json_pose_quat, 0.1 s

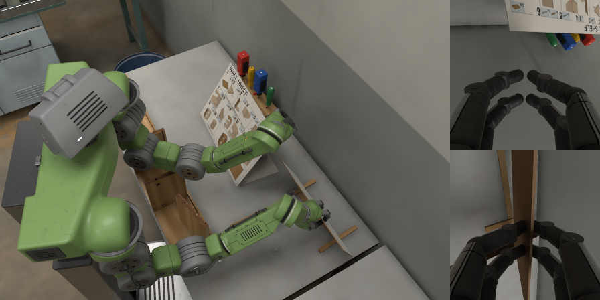R 667 -67 201, 59 22 -78, 73 28 63, 0, tips 19 -3 144, 18 8 146, -18 6 146, -18 -5 144. L 589 213 368, 40 67 -63, -56 72 41, 4, tips 18 10 146, 18 -10 146, -18 -9 146, -18 9 147. Base. Camera 279 -582 1389, 8 57 -82, 99 -14 0
{"right": {"position": [0.667, -0.067, 0.201], "rotation": [0.191, 0.536, 0.776, 0.273], "gripper": 0.000, "thumb": [0.019, -0.003, 0.144], "index": [0.018, 0.008, 0.146], "middle": [-0.018, 0.006, 0.146], "ring": [-0.018, -0.005, 0.144]}, "left": {"position": [0.589, 0.213, 0.368], "rotation": [0.302, -0.214, 0.876, 0.309], "gripper": 0.004, "thumb": [0.018, 0.010, 0.146], "index": [0.018, -0.010, 0.146], "middle": [-0.018, -0.009, 0.146], "ring": [-0.018, 0.009, 0.147]}, "base": [0.000, 0.000, 0.000]}

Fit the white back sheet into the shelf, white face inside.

{"right": {"position": [0.664, -0.068, 0.221], "rotation": [0.157, 0.547, 0.790, 0.228], "thumb": [0.018, 0.026, 0.123], "index": [0.018, -0.040, 0.101], "middle": [-0.018, -0.041, 0.103], "ring": [-0.018, 0.039, 0.104]}, "left": {"position": [0.589, 0.213, 0.367], "rotation": [0.301, -0.214, 0.876, 0.310], "index": [0.018, -0.009, 0.146], "ring": [-0.018, 0.010, 0.147]}}
